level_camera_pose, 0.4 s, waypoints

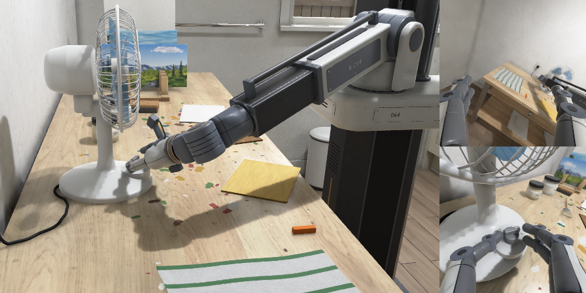R -167 413 980, -62 44 65, 63 -22 74, 31, tips 0 -25 145, 12 24 146, -12 24 146. L 693 138 718, -90 17 -40, -44 -41 80, 126, tips 0 75 145, 12 -74 147, -12 -74 147. Camera 476, 1 36 93, 100 -4 0
R458603495438544565563478574031t500500500i500500500m500500500 L673534430410517460456459580126t500500500i500500500m500500500

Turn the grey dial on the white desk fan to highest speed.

R474593489437554557555479581091t500468500i500532500m500532500 L673535430
